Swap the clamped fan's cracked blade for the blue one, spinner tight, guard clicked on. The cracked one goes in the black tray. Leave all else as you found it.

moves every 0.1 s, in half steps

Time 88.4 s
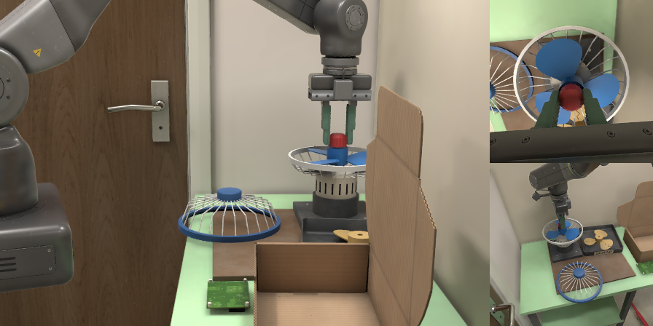C513 R544565562500600500600500496032e472456532

R498502498500610500500
R498502498500612500500
R498502498500612500500
R498502498500612500500
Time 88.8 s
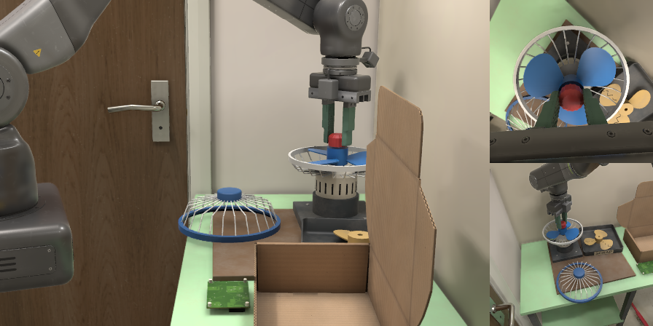C513 R544565562500600500564500423032e472456532

R498502498500612500500
R498502498500612500500
R498502498500612500500
R498502498500612500500
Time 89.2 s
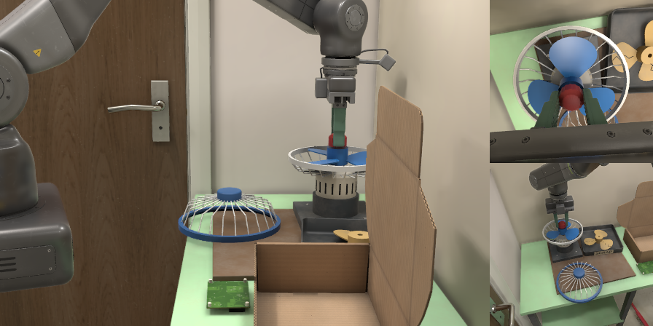C513 R544565562500600500486500401032e472456532

R498502498500612500500
R498502498500610500500
R498502498500610498500
R498502498500612498500
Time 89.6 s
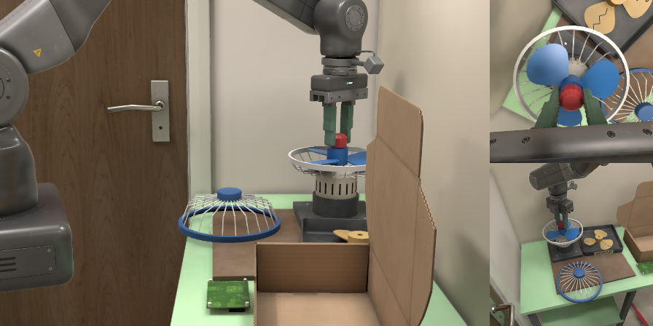C513 R544565562500600500418500443032e472456532

R498502498500612500500
R498502498500612500500
R498502498500612498500
R498502498500612500500
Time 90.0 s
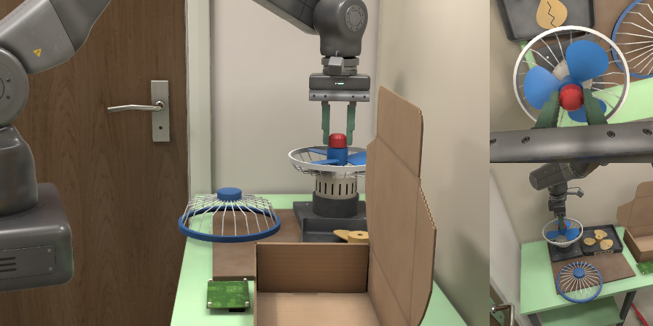C513 R544565562500600500403500523032e472456532

R498502498500604500500
R498502498500566498500
hold
hold
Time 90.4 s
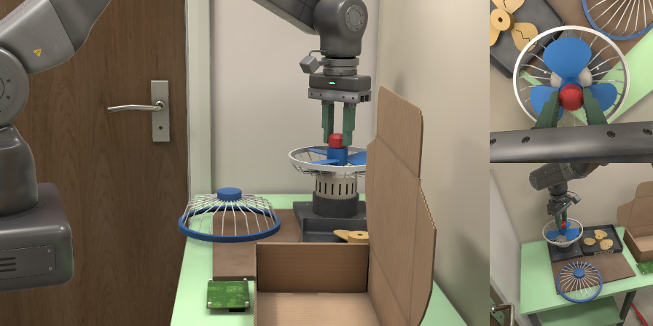C513 R544565562500600500425500566032e472456532

hold
R498502498500500500511
hold
hold
hold
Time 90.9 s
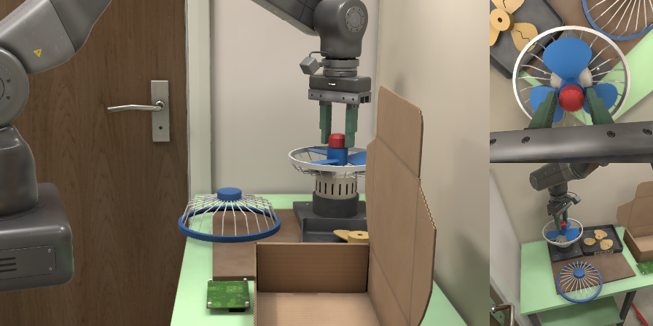C513 R544566562500600500425500566043e472457532

R498498500500476500500
R498498500500432500500
R498498498500402500500
R498498498500392500500
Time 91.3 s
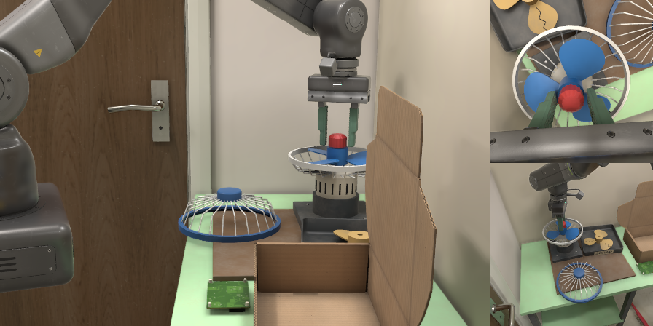C513 R544566562500600500402500519043e472457532

R500498498500390500500
R500498500500390500500
R498498498500390500500
R498498498500390500500
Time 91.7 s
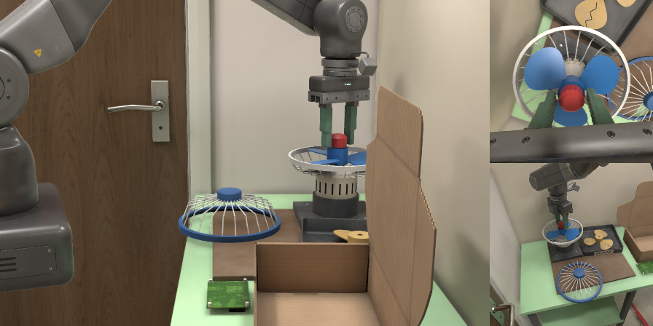C513 R544566562500600500420500440043e472457532

R498498498500390500500
R498498500500390500500
R498498500500390500500
R498498498500390500500
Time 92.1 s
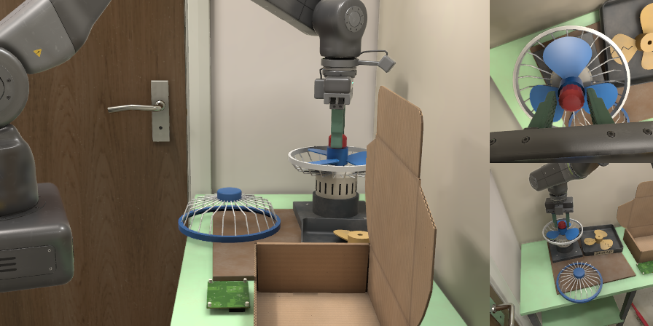C513 R544566562500600500491500400043e472456532

R498498498500390500500
R498498498500390500500
R498498500500390500500
R500498498500390500500
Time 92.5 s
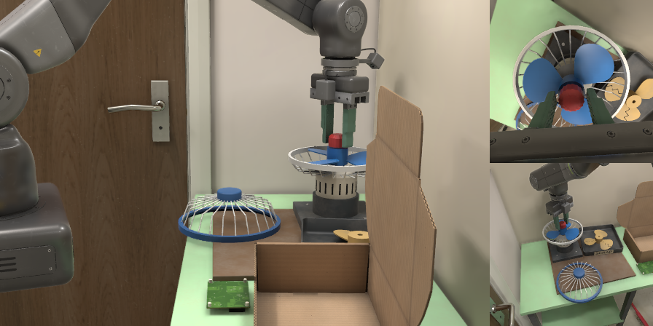C513 R544565562500600500560500420043e472456532

R500498498500390500500
R498498498500390500500
R498498500498390500500
R498498500498390500500
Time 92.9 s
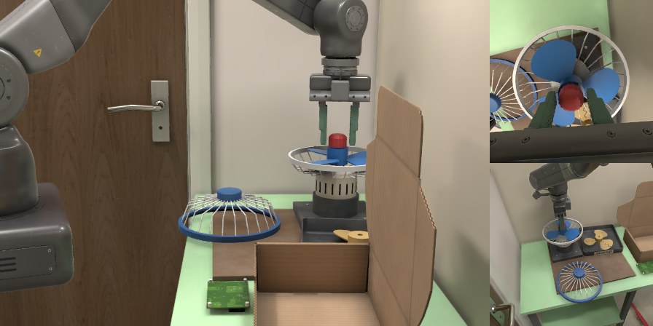C513 R544565562500600500600500500043e472457532

R498498498500390500500
R498498498500390500500
R498498498500390500500
R498498500500390500500
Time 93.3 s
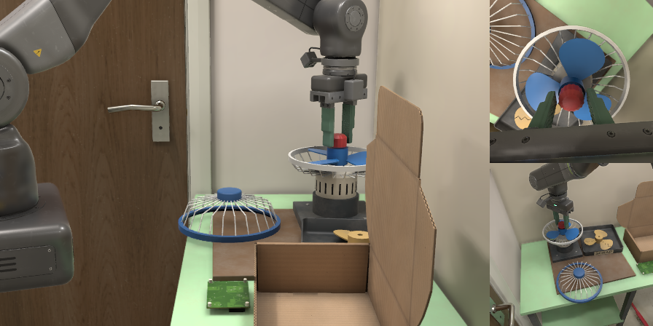C513 R544565562500600500567500574043e472456532

R498498498500392500500
R498498498500392500500
R498498498500390500500
R500498500500390500500
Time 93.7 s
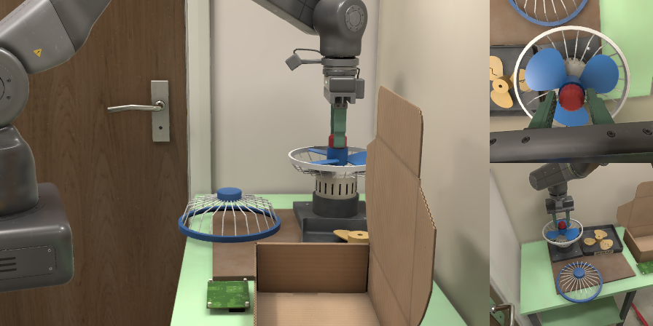C513 R544565562500600500491500600043e472456532

R500498500500414500500
R498498498500458500500
hold
hold
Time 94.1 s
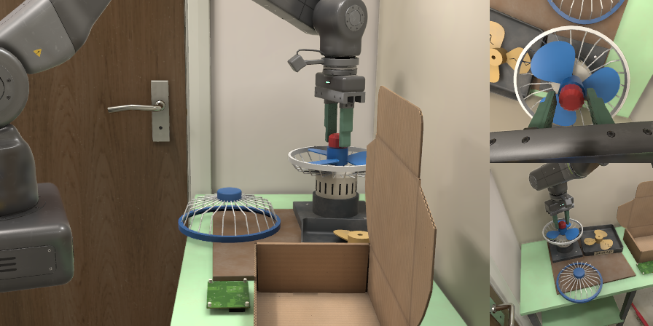C513 R544565562500600499462501593043e472456532

R498498500502502500460
R498498500502500500460
R498498498500500500460
R498500498500500500460
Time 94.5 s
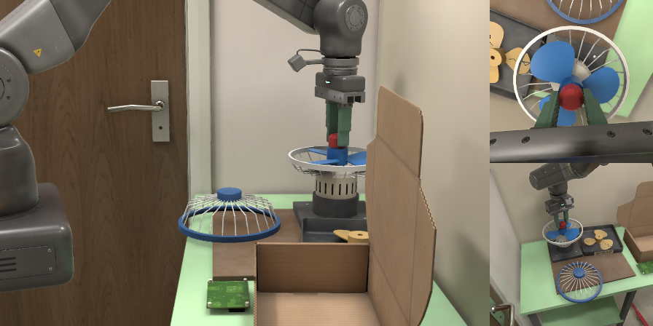C513 R544565562500600500463500593032e472456531

R498500498500500500490
R498500498500500500490
R498500498500500500490
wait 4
R498500498500546500500
R498500498500592500500
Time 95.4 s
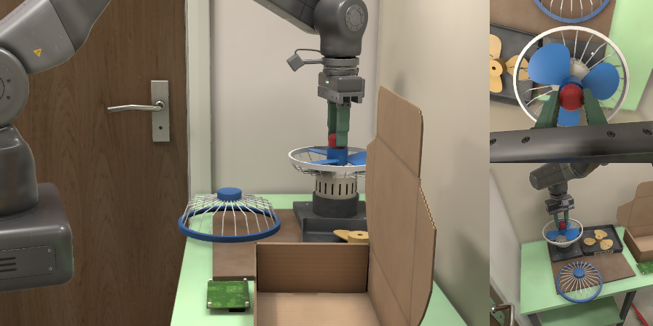C513 R544565562500600500486500599032e472456531

R498500498500610500500
R498500498500610500500
R498500498500610500500
R498500498500610500500
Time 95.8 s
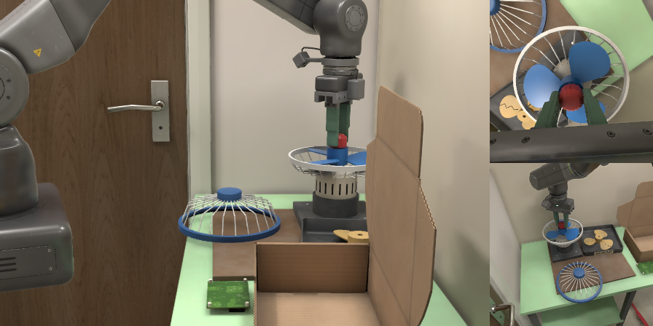C513 R544565562500600500563500577032e472456531

R498500498500610500500
R498500498500610500500
R498500498500610500500
R498500498500610500500
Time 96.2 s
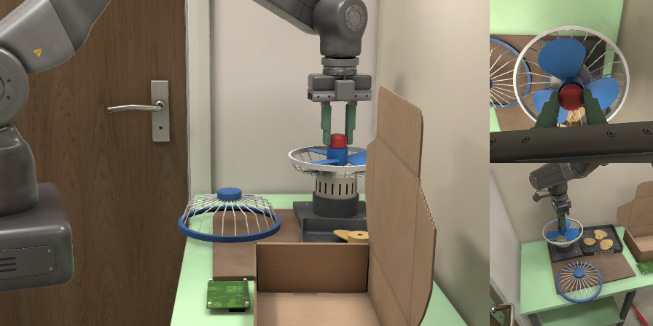C513 R544565562500600500600500505032e472456532

R498500498500610500500
R498500498500610500500
R498500498500610500500
R498500498500610500500
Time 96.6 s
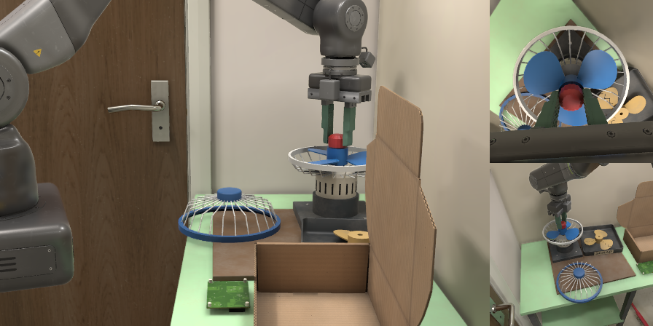C513 R544565562500600500571500430032e472456532

R498500498500610500500
R498500498500610500500
R498500498500610500500
R498500498500610500500
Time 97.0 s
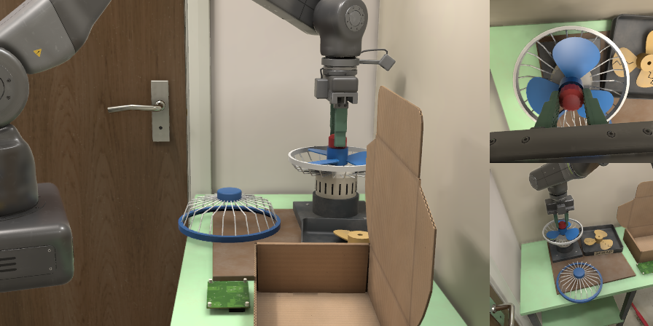C513 R544565562500600500496500400032e472456532

R498500498500610500500
R498500498500610498500
R498500498500610498500
R498500498500610500500
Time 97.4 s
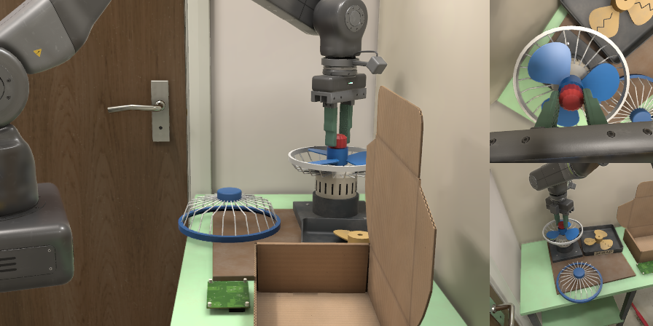C513 R544565562500600500423500436032e472456532

R498500498502610500500
R498500498502610498500
R498500498500610498500
R498500498500610498500
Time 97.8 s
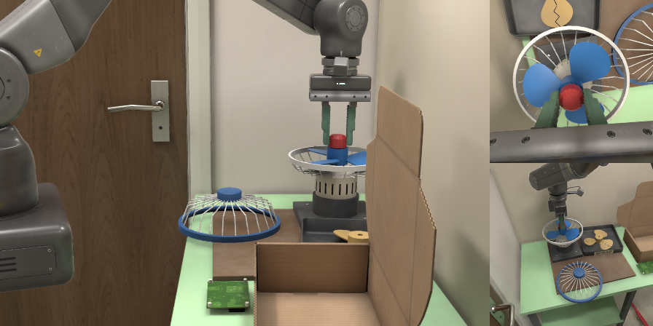C513 R544565562500600500401500513032e472457532

R498500498500610498500
R498500498500602498511
R498500498500564498500
hold
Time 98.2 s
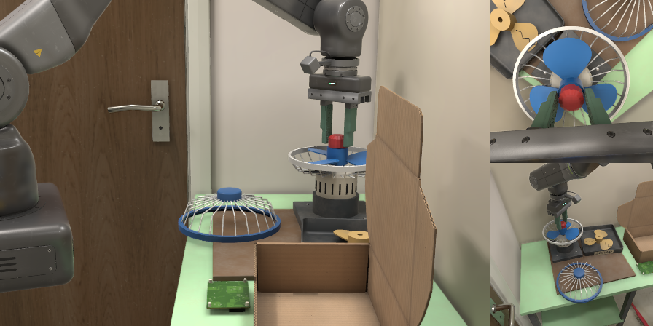C513 R544566562500600500426500567043e472457532

hold
R500496500500492498500
R500496500500454500500
R500498500500412500500
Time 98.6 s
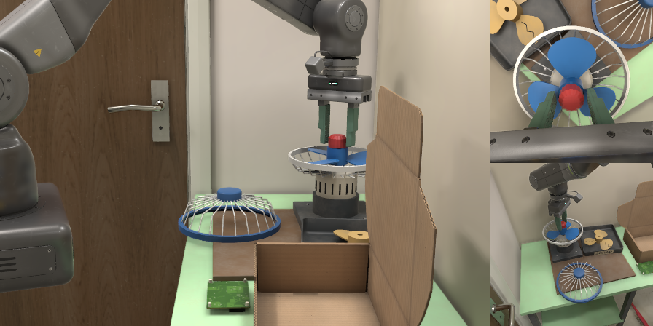C513 R544565562500600500412500547043e472456532

R498500498500394500500
R498498498500390500500
R498498498500390500500
R498498500500390500500
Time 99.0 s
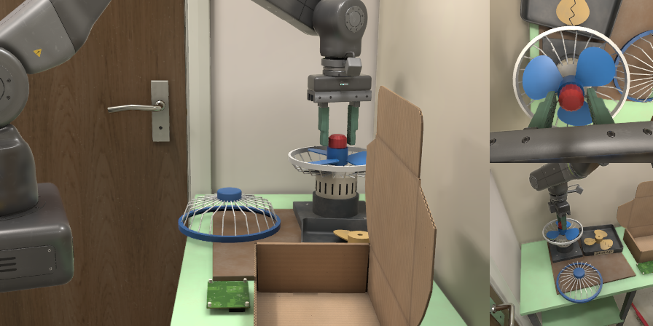C513 R544565562500600500403500477043e472456532

R498498500500390500500
R500498498500390500500
R500498498500390500500
R498498498500390500500
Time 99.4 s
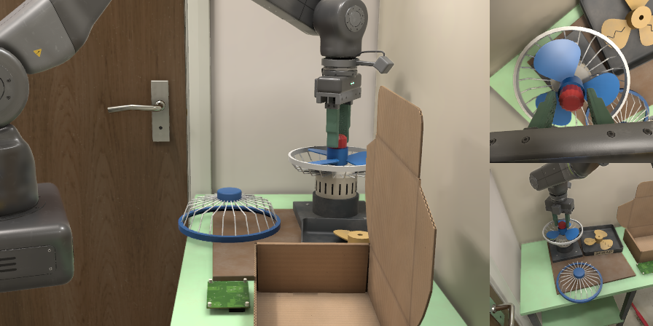C513 R544565562500600500461500408043e472456532

R498498500500390500500
R498498498500390500500
R498500498500390500500
R498500498500390500500
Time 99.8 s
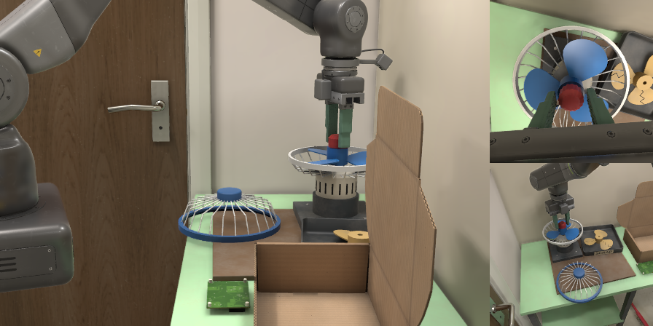C513 R544565562500600500542500409043e472456531

R498498500500392500500
R498498500500392500500
R498498498498390500500
R498498498498390498500
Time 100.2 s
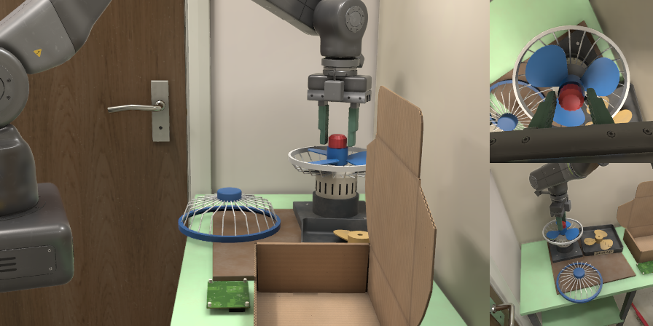C513 R544565562500600500595500469043e472457532

R498498500500390500500
R498498498500390500500
R500500498500390500500
R498498498500390500500
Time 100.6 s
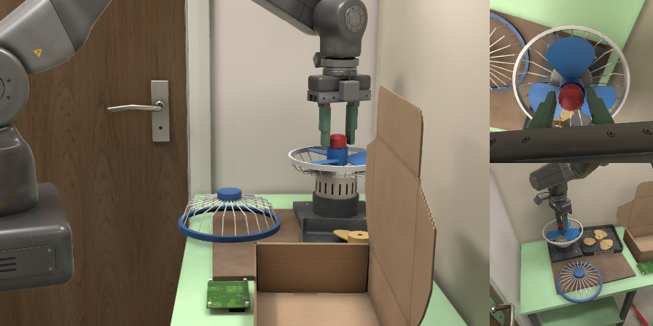C513 R544566562500600500587500550043e472456532

R498498498500390500500
R498498498500390500500
R500498500500390500500
R500498500500390500500
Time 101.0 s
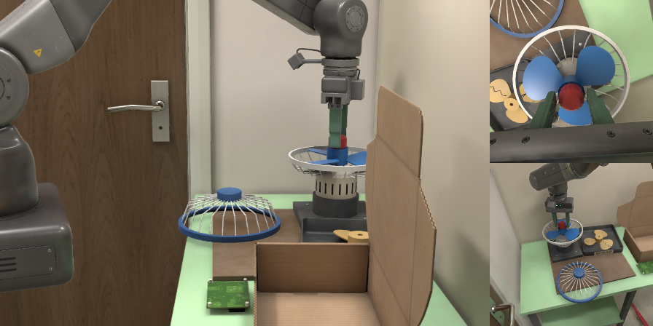C513 R544565562500600500521500598043e472457532

R498498498500390500500
R498498498500398500500
R498498498500436500500
hold
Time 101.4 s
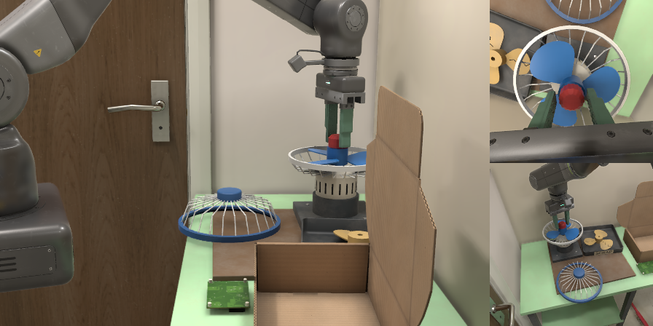C513 R544565562500600500463500593043e472457532

hold
R498498500500500500460
R498498500500500500460
R498500498500500498460
R498500498500500498465
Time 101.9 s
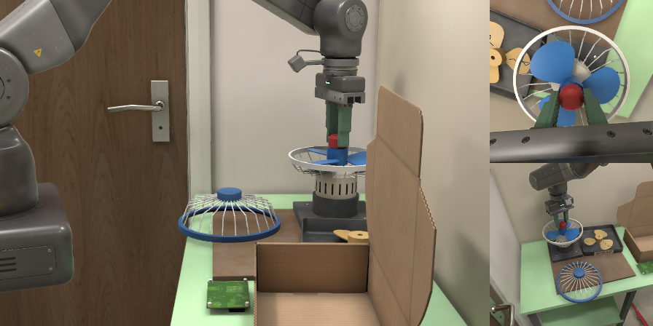C513 R544565562500600500463500593032e472456532

R498500498500500500500
hold
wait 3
R498500498500546500500
R498500498500592500500
